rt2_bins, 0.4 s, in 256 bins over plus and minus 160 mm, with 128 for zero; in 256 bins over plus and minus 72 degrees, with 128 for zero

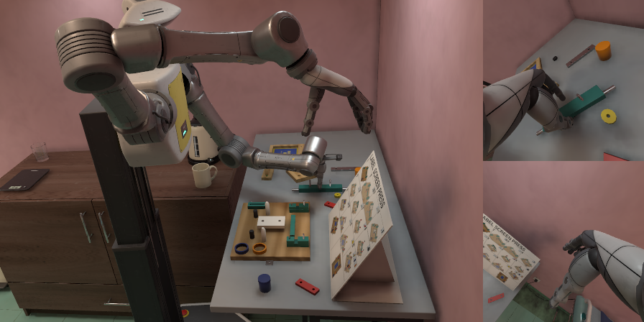R 535 -412 555, 0 0 -100, 100 0 0, 104, tips 9 -10 133, 25 112 135, 7 113 135, -11 113 131. L 580 229 43, 0 0 -100, -11 -99 0, 25, tips 14 -22 134, 17 -79 136, 7 -47 80, -11 -43 71. Base. Camera 399 -1259 922, -7 89 -45, 99 3 -11

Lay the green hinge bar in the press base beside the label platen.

0 128 128 128 128 128 128 0 128 128 128 128 128 128 128 128 128 128 128 128 130 129 113 128 128 128 197 128 131 128 128 125 128 128 128 129 128 128 129 128 128 128
